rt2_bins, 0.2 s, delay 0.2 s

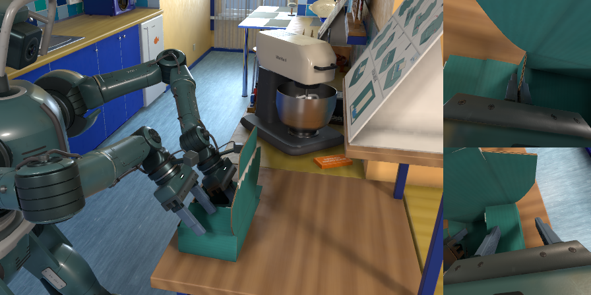R 492 -39 102, 63 -3 -78, -6 -100 -2, 73. L 541 161 19, 60 -6 -80, -10 -100 0, 2. Base. Camera 685 -839 658, -17 89 -42, 98 20 1

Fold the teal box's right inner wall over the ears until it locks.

0 137 128 111 127 127 127 83 128 128 128 128 128 128 255 128 128 128
